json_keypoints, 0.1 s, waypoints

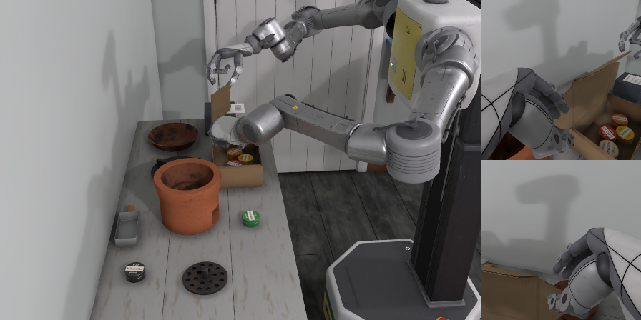R 648 -138 239, 32 51 -80, 95 -11 31, 33, tips 15 26 134, 25 75 136, 6 75 135, -11 43 71. L 627 185 201, -11 -55 -83, -87 46 -19, 32, tips 15 -26 134, 26 -74 135, 7 -74 135, -11 -43 71. Base. Camera 656 1444 912, -3 -85 -52, -100 5 -2
{"right": {"points": [609.9, -198.9, 334.6, 622.9, -135.0, 230.5, 672.6, -140.6, 246.6], "thumb": [14.5, 26.1, 134.2], "index": [25.3, 74.7, 136.0], "middle": [6.4, 75.0, 135.4], "ring": [-10.7, 43.3, 71.1]}, "left": {"points": [640.6, 251.5, 300.3, 605.1, 196.8, 196.4, 649.9, 173.2, 206.3], "thumb": [14.6, -26.5, 133.9], "index": [25.8, -74.3, 135.5], "middle": [7.3, -74.3, 135.2], "ring": [-10.7, -43.4, 71.1]}, "base": [0.0, 0.0, 0.000]}

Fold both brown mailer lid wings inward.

{"right": {"points": [636.1, -231.6, 325.8, 632.7, -157.8, 227.6, 684.1, -161.9, 236.7], "thumb": [14.2, 25.4, 134.3], "middle": [7.4, 74.3, 135.3], "ring": [-10.7, 43.0, 71.0]}, "left": {"points": [653.2, 263.5, 303.6, 618.4, 199.3, 204.9, 667.0, 182.5, 212.4], "thumb": [14.2, -26.1, 133.9], "index": [25.8, -74.5, 135.5], "ring": [-10.7, -43.7, 70.4]}, "base": [-0.1, 0.2, 0.000]}
